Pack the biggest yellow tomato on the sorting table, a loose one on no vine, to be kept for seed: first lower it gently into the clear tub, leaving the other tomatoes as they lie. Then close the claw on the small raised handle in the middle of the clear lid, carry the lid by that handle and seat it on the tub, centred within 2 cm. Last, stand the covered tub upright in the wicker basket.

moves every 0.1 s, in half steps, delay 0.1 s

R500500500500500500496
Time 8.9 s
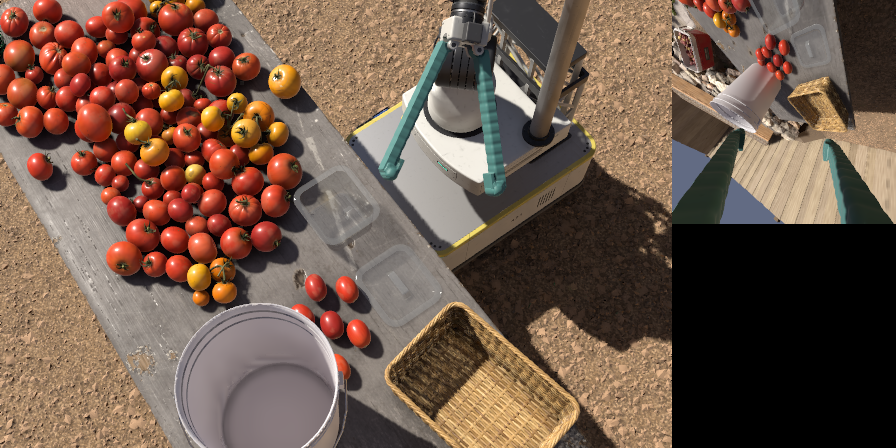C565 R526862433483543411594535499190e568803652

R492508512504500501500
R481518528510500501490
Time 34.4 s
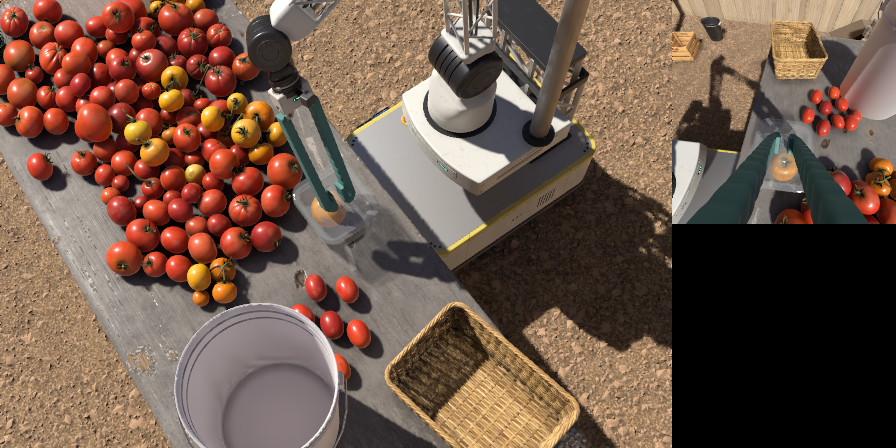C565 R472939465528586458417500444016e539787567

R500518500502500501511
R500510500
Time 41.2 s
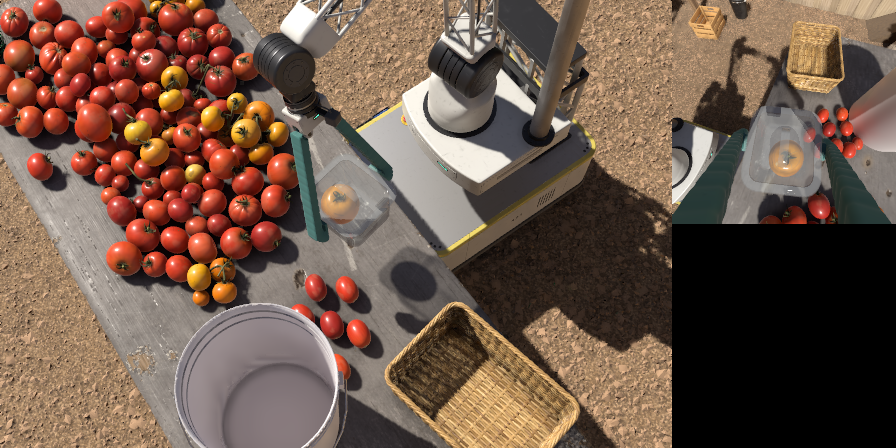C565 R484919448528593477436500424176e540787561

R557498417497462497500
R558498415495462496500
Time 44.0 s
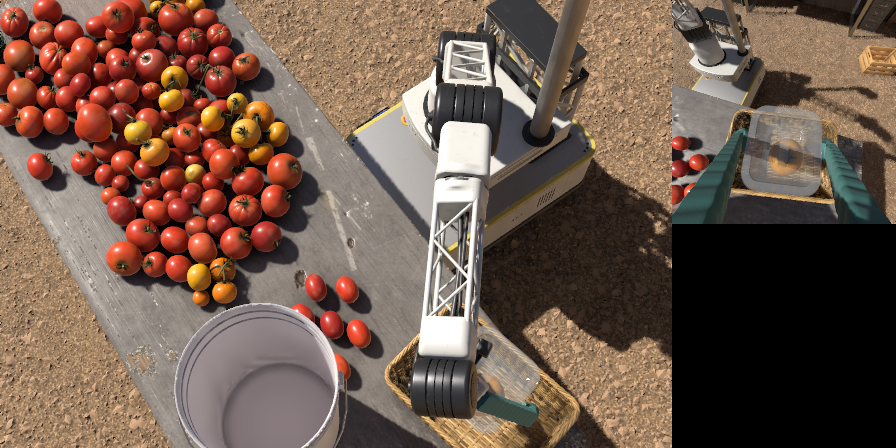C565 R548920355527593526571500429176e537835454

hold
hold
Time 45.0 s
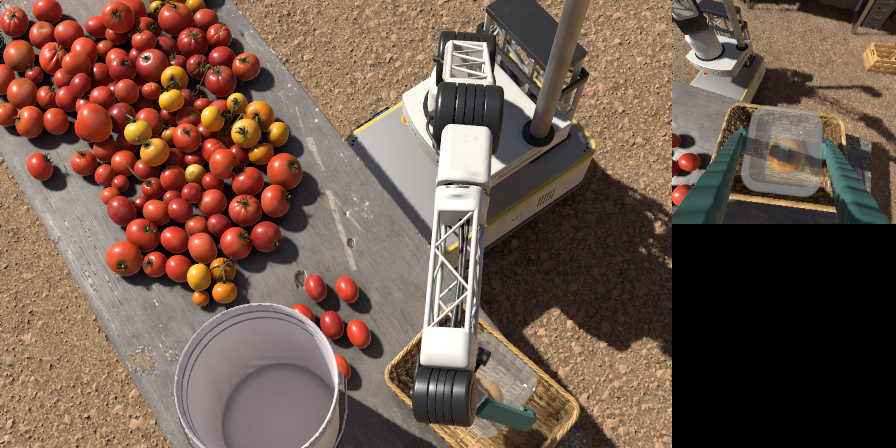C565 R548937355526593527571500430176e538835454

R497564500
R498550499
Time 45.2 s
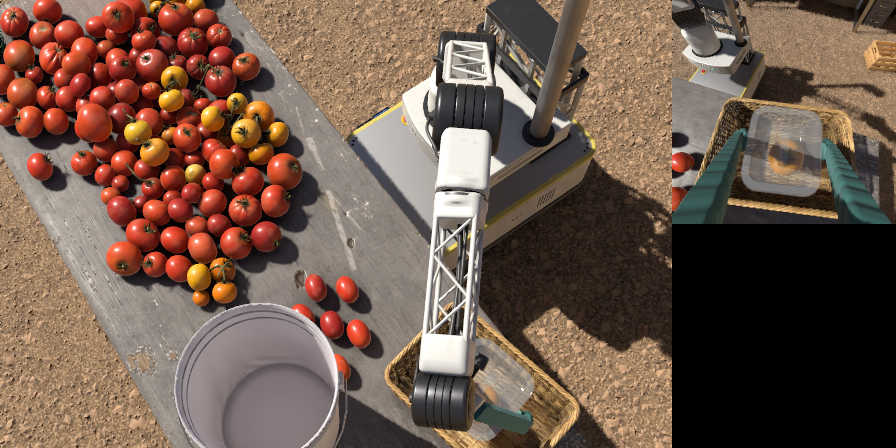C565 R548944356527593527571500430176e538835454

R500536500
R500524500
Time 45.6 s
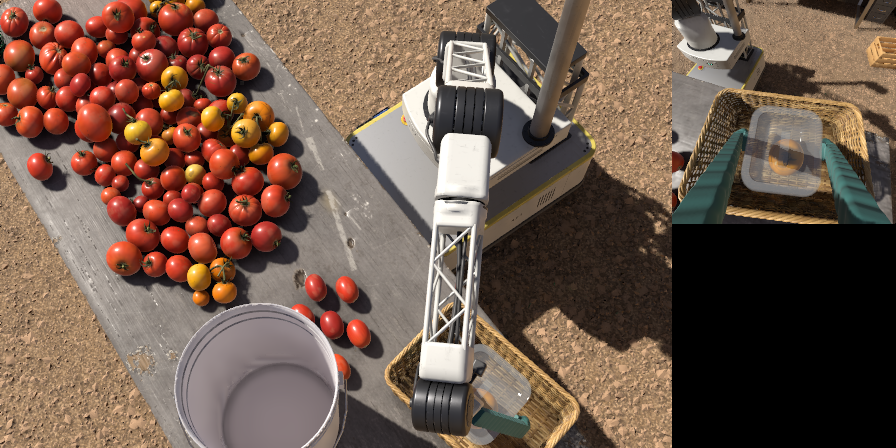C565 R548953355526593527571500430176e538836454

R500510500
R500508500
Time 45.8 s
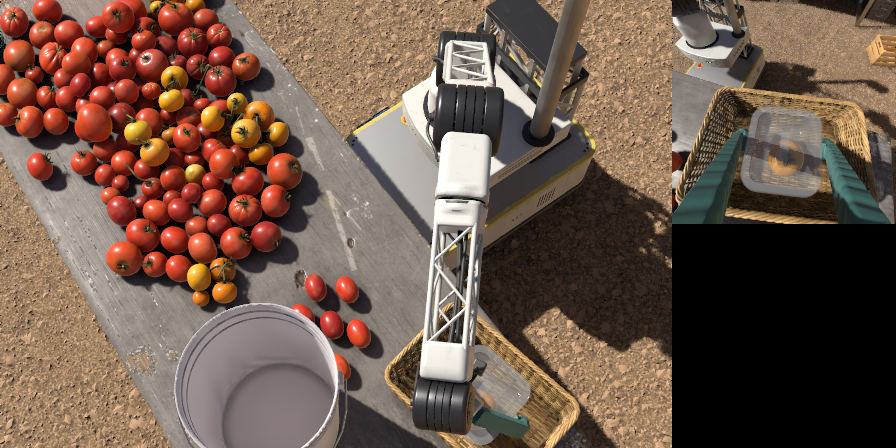C565 R548955356525593526571500430176e538835454

hold
R500502500
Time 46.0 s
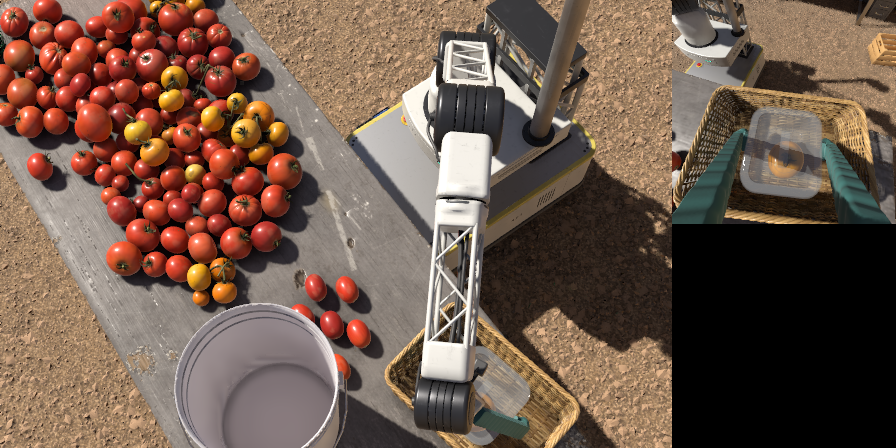C565 R548956356525593526571500430176e538835454

hold
hold
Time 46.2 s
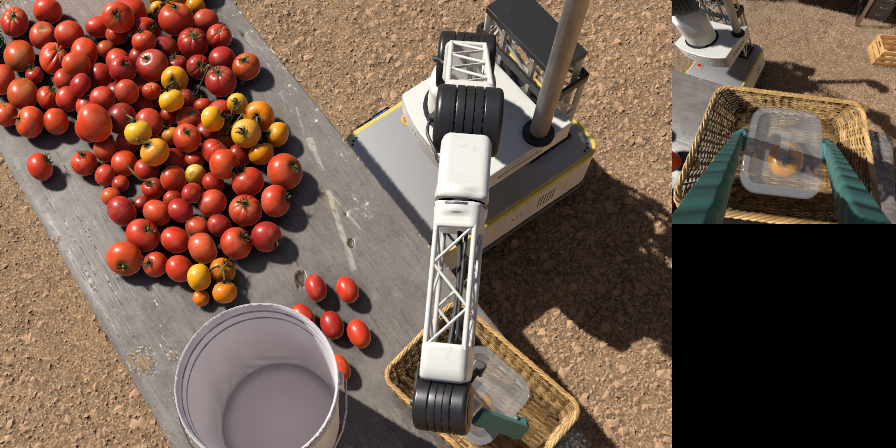C565 R548956356526593526571500430176e538836454

R500504500501500498514
hold
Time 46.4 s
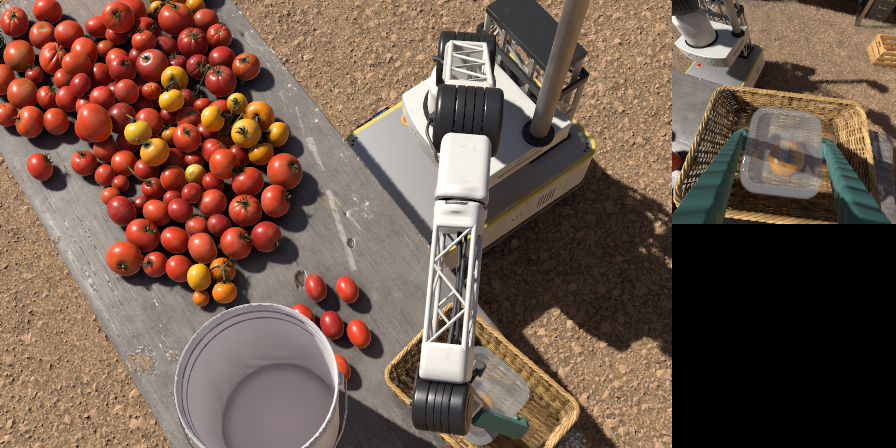C565 R548956355526593526571500430176e538836454

hold
hold
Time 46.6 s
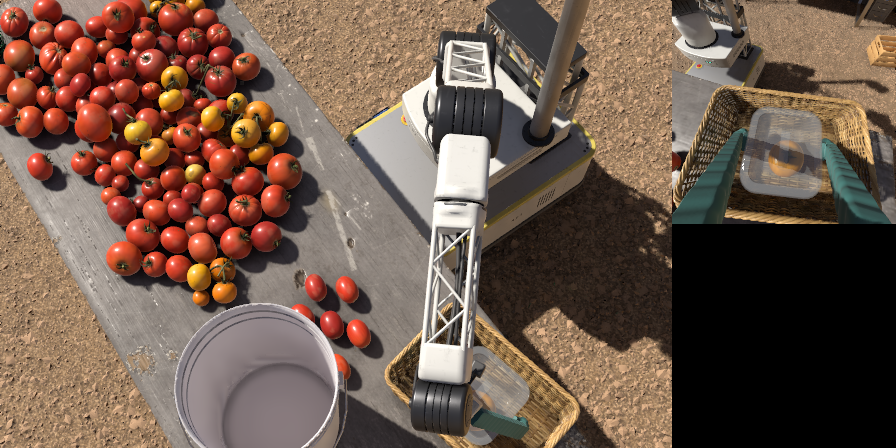C565 R548956355526593526571500430182e537836453

hold
R500500500
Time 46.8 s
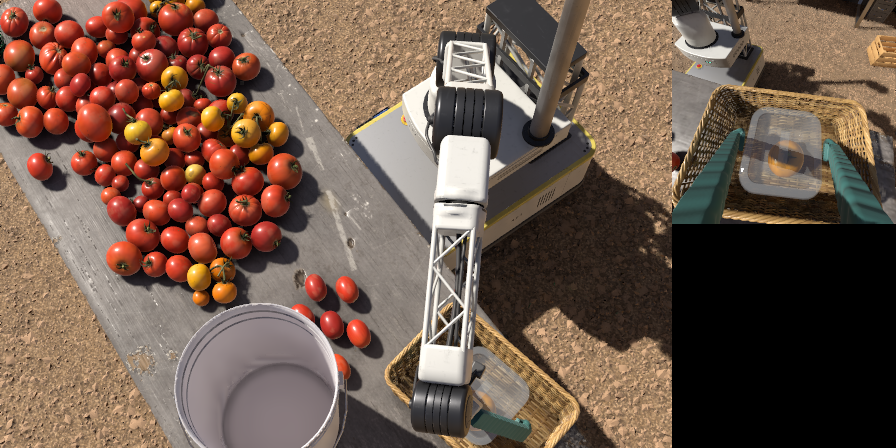C565 R548956355526593527571500430190e537836453

R498488499
R495466496
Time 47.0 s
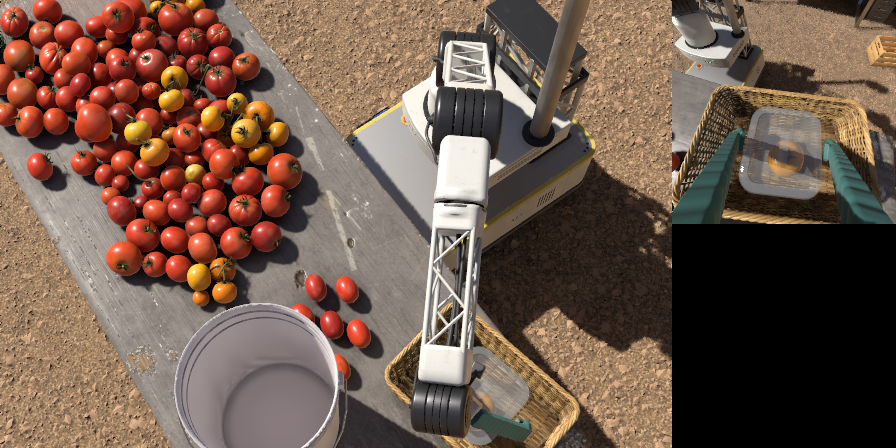C565 R548956355526593527571500430190e537836453

R492442493
R489428491
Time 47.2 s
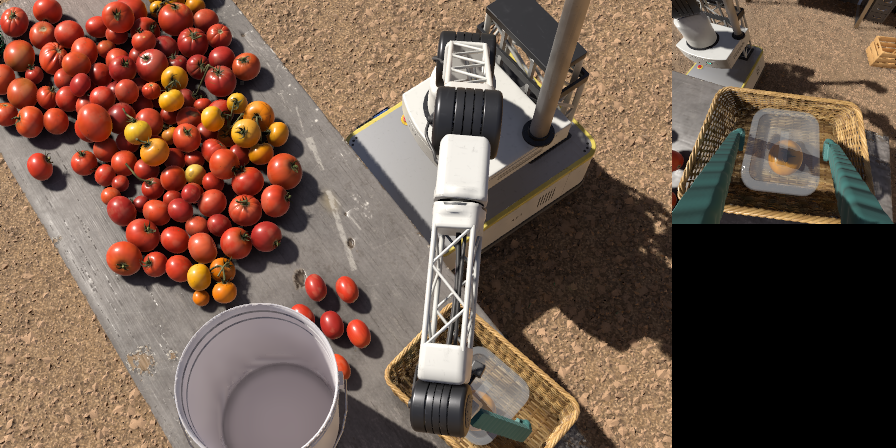C565 R547950354526593526571500430190e537836453

R486420488
R482416484
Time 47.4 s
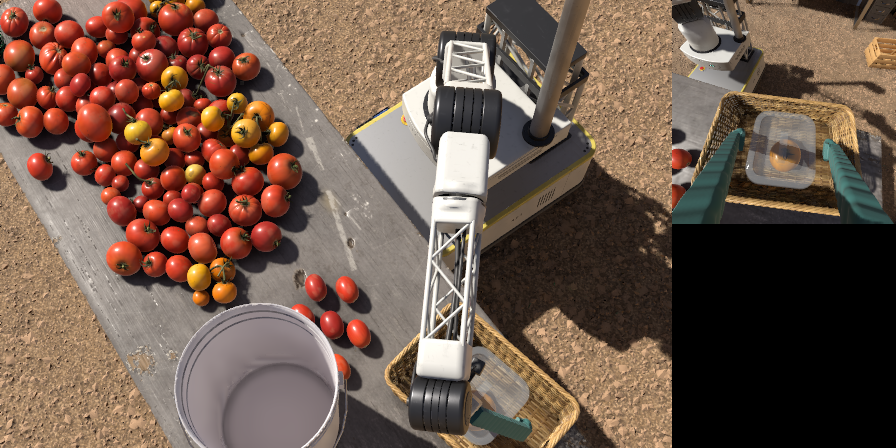C565 R546941353526593526571500430190e537837453

R479412482
R477410477
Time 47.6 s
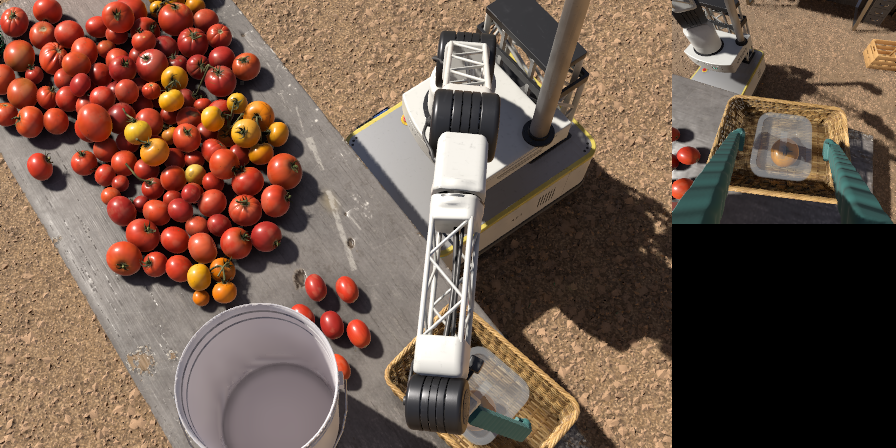C565 R544932351526593526571500430190e535839451

R477418477
R482440484
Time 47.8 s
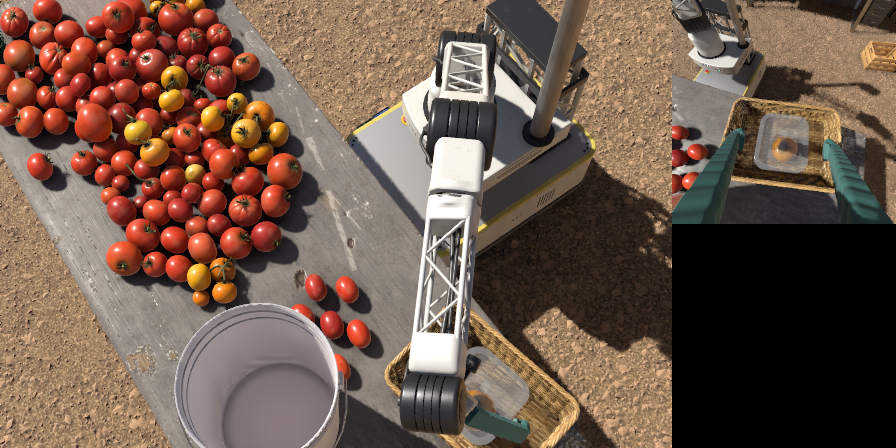C565 R542925349526593525571499430190e535840449

R488464492
R494484498
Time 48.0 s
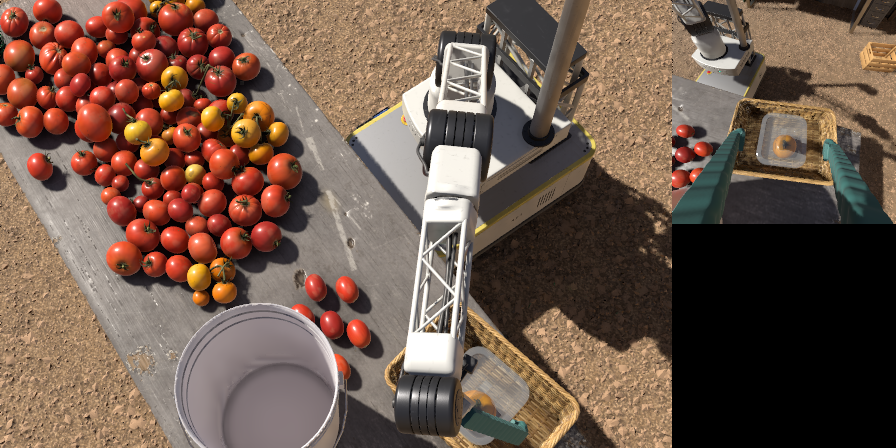C565 R540919347526593526571499430190e533845445

hold
hold
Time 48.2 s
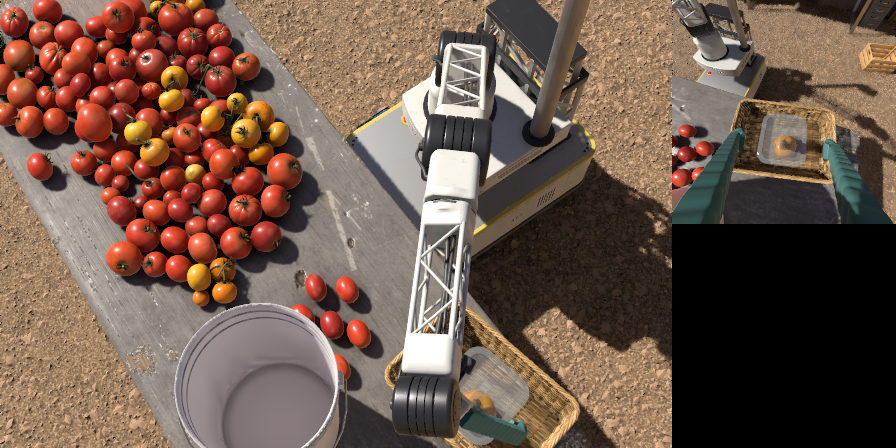C565 R540918347526593526571500430190e533846444

hold
hold
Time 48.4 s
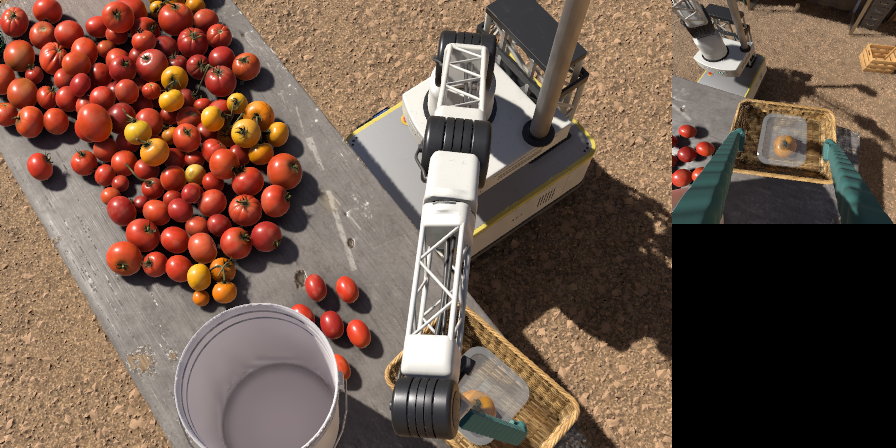C565 R540918347526593526571500430190e532847444

hold
hold
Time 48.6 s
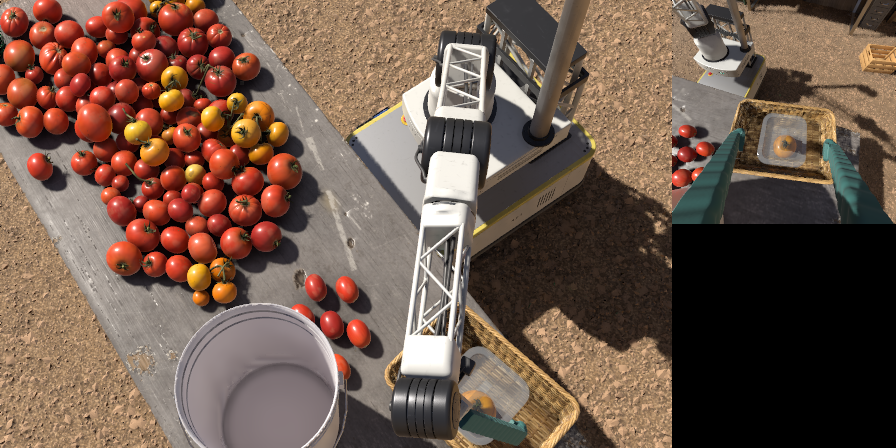C565 R540918347526593526571500430190e532847444

hold
hold
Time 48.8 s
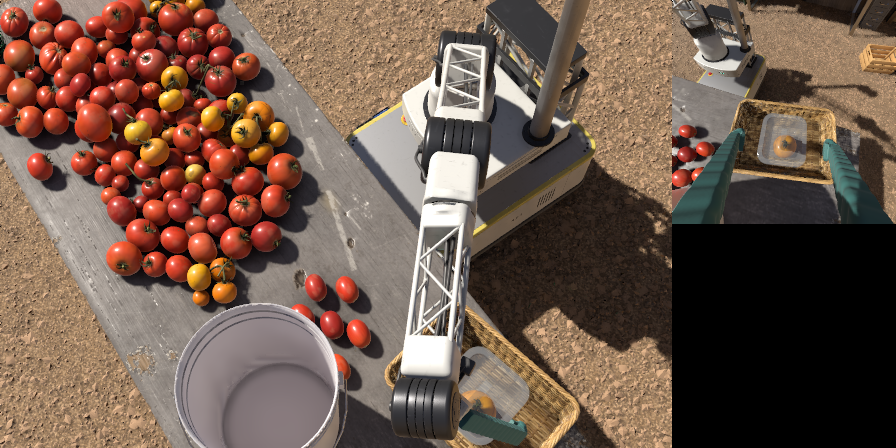C565 R540918347526593527571500430190e532847444

hold
hold
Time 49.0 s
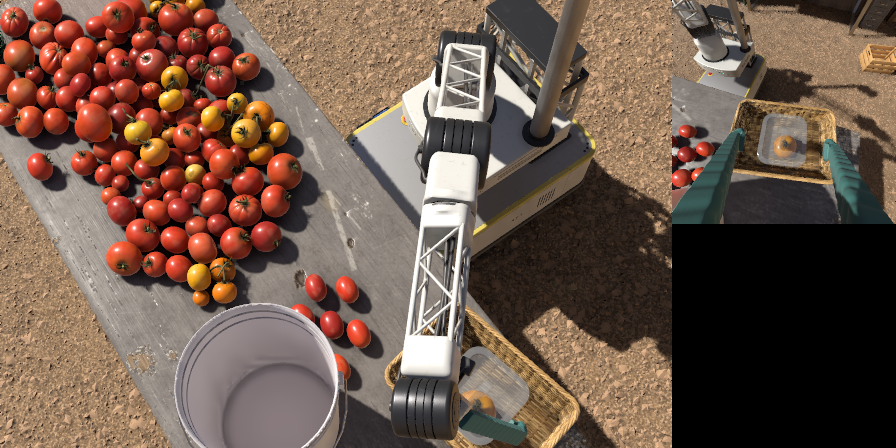C565 R540918347526593527571500430190e532847444

hold
hold
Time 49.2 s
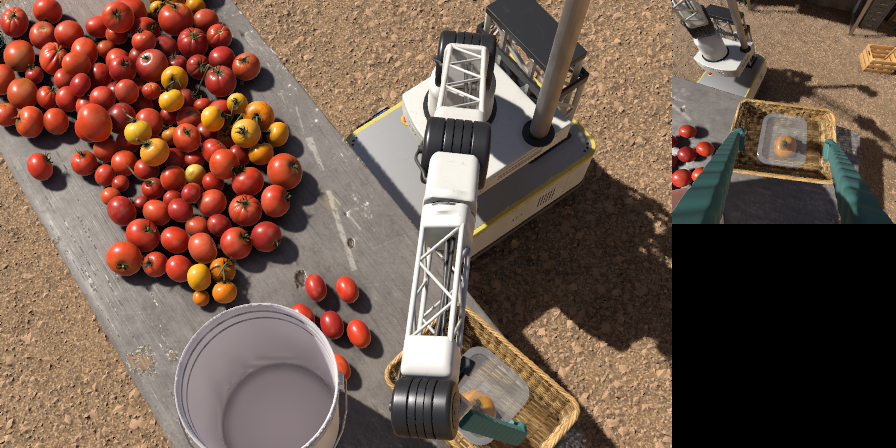C565 R540918347526593527571500430190e532847444

done
